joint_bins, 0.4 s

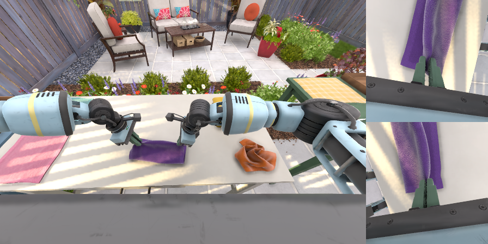R joints 98 22 -96 101 -102 63 -7, 439 14 867, 2 33 -94, 100 -4 1, 3. L joints 114 51 -117 110 -83 51 -41, 441 201 866, -2 -33 -95, -100 6 0, 9. Torso joints 453. Base. Head 0 52. Camera 161 0 1362, 62 0 -78, 0 -100 0

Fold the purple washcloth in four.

131 129 132 132 137 134 129 8 133 132 131 132 136 137 127 15 128 128 128 128 128 128
